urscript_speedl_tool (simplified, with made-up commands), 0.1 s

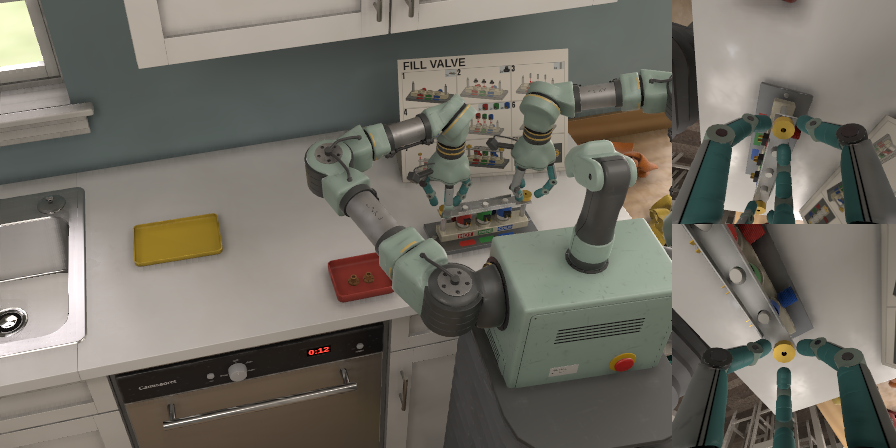R 408 1199 1366, 0 100 0, 71 0 70, 34, tips 0 -25 147, 22 13 146, -22 12 146. L 221 1199 1322, 0 100 0, -85 1 53, 35, tips 0 25 147, 22 -13 147, -22 -13 146. Base. Camera 1312, -1 69 73, 100 2 0

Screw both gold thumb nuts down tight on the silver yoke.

right: speedl(in_tool([0.004, 0.000, 0.019, -0.02, 0.00, -2.16]), a=5)
right: rq_move(194)
right: set_thumb([0.000, 0.000, 0.000])
right: set_index([0.000, 0.000, 0.000])
right: set_middle([0.000, 0.000, 0.000])
left: speedl(in_tool([0.000, 0.002, 0.018, 0.03, -0.02, -2.16]), a=5)
left: rq_move(192)
left: set_thumb([0.000, 0.000, 0.000])
left: set_index([0.000, 0.000, 0.000])
left: set_middle([0.000, 0.000, 0.000])
set_base([0.000, 0.000, 0.00])
